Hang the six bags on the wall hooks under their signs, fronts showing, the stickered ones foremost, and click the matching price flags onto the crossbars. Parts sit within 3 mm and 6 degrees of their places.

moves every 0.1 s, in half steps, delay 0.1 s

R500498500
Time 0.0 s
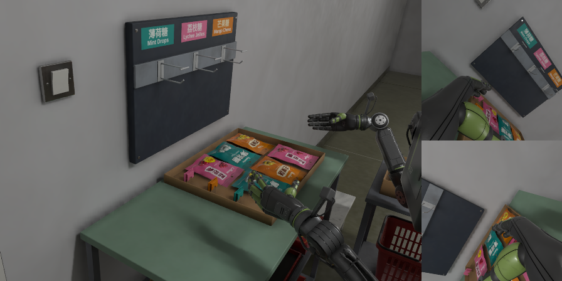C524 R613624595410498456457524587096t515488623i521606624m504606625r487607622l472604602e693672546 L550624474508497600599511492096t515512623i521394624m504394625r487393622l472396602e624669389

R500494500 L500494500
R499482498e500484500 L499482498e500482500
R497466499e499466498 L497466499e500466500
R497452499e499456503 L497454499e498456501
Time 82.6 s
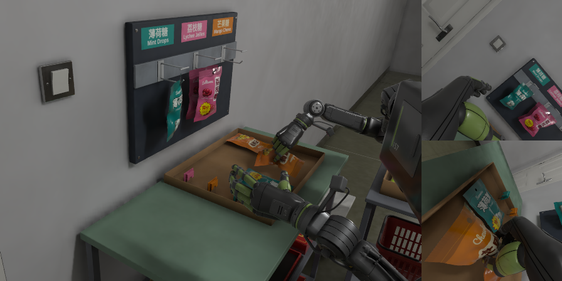C524 R573655570464591522447500415009t515534625i515573626m507543571r490541564l479539558e672624575 L533601441485497599598511515096t515512623i521394624m504394625r487393622l472396602e625646374

R501484497499502503500
R499468498497508503500
R485456505488526508500
R467448516480544510500
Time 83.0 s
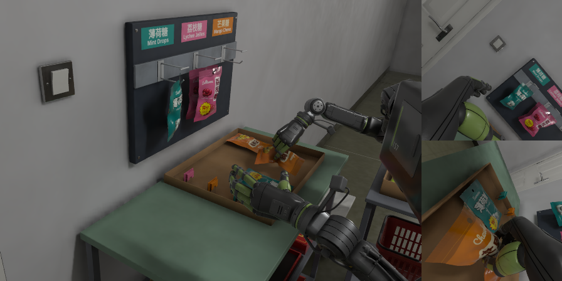C524 R572651571464591522443497418009t515534625i515573626m507543572r490541564l479539558e672625574 L533601441485497599598511515096t515512623i521394624m504394625r487393622l472396602e625646374

R456452526474554510500
R449462533469560510500
R453474536468562510500
R458478534466562511500
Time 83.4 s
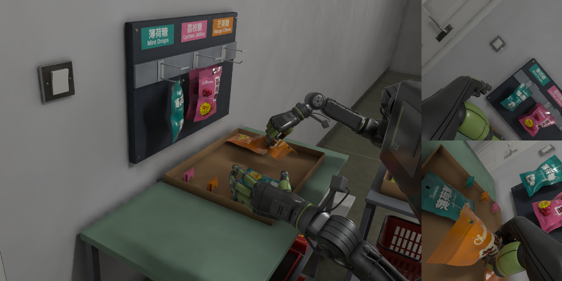C524 R564643576466592518418480446009t515533625i515573626m507543572r490541564l479539558e667628573 L533601441485497599598511515096t515512623i521394624m504394625r487393622l472396602e625646374

R476476522463558516500
R495472512462554520500e490552440
R511470503462552525500
R516468497461552529500
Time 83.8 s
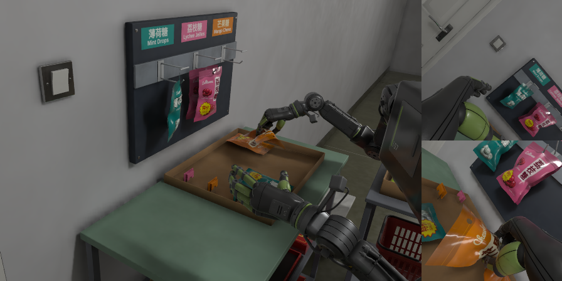C524 R558637582460591507409460499009t515533625i515573626m507543572r490541564l479539558e662640560 L533601441485497599598511515096t515512623i521394624m504394625r487393622l472396602e625646374

R513470500461552529500
R506472505463552528500
R497470511462552525500
R489468518459550523500e433528441
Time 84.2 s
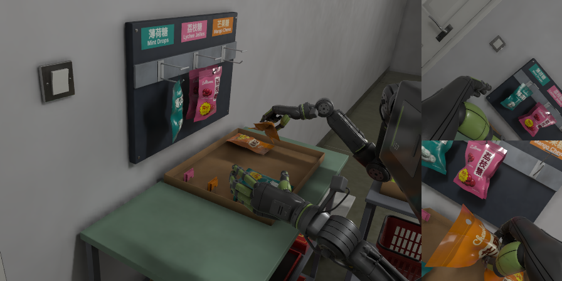C524 R560631582444583501425448541009t515533625i515573626m507543572r490541564l479539558e659648546 L533601441485497599598511515096t515512623i521394624m504394625r487393622l472396602e625646374

R482464522458552521500e439514471
R477458522462552520500e441504493
R476456522466554517500e427500500
R472456525469554514500e411494505
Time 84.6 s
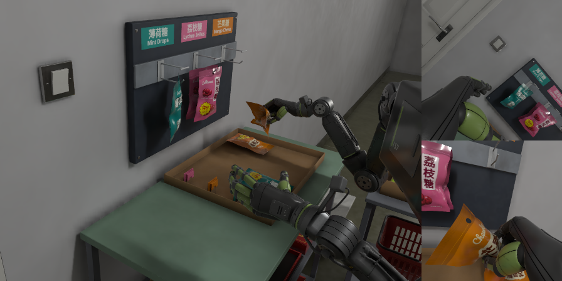C524 R555622587430571503462459583009t515533625i515573626m507543572r490541564l479539558e641652538 L533601441485497599598511515096t515512623i521394624m504394625r487393622l472396602e625646374

R469446522473554513500e389484507
R469432520474554510500e373470510
R471416515474554512500e358450509
R473404513474554512500e356432507
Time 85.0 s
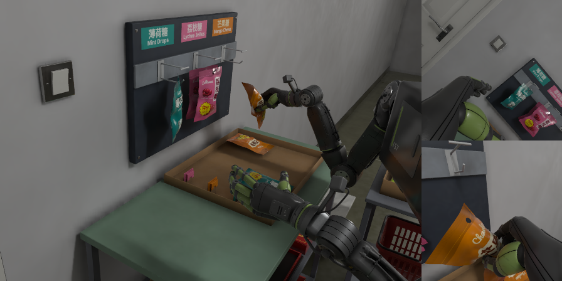C524 R548609593427566517502478598009t515533625i515573626m507543572r490541564l479539558e614646540 L533601441485497599598511515096t515512623i521394624m504394625r487393622l472396602e625646374

R471410513474548512500
R472420517478540511500
R478450517485526507500
R482476516492512502500
